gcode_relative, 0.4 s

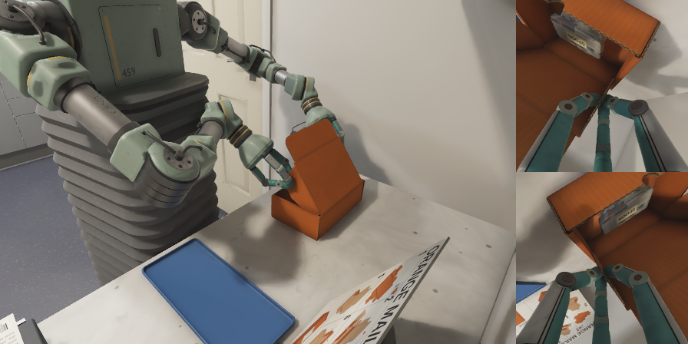R 434 111 131, 78 10 -62, 54 40 74, 0, tips 0 -7 146, 9 5 146, -6 2 146. L 480 330 135, 67 -40 -62, -34 58 -74, 0, tips 0 8 146, 8 -5 147, -6 0 146. Base. Camera 725 -497 538, -46 74 -49, 85 52 -1

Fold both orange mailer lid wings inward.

T1 G91 G1 X0.0 Y0.0 Z0.0 A0.0 B0.0 C0.0 S32.8
T1 M100 (thumb) 0.0 -34.0 10.0
T1 M100 (index) 33.5 18.9 14.6
T1 M100 (middle) -35.7 19.6 14.6
T2 G91 G1 X0.0 Y0.1 Z-0.3 A0.0 B0.0 C0.0 S10.5
